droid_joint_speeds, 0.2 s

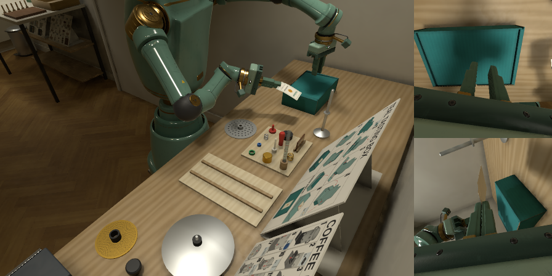R joints 59 28 -91 120 -4 -93 -150, 512 -21 141, 95 25 -20, -22 5 -97, 0. L joints 104 15 -103 59 127 -98 44, 633 128 150, -1 1 -100, -48 -88 -1, 20. Torso joints 240. Base. Camera 709 -980 666, -37 68 -63, 90 44 -6

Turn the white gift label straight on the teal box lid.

[0.00, -0.81, 0.09, -0.75, 0.15, -0.22, 0.02, 1.00, -0.06, -0.13, -0.11, -0.45, 0.10, 0.07, 0.54, 0.82, 0.004, 0.000, 0.000, 0.00]
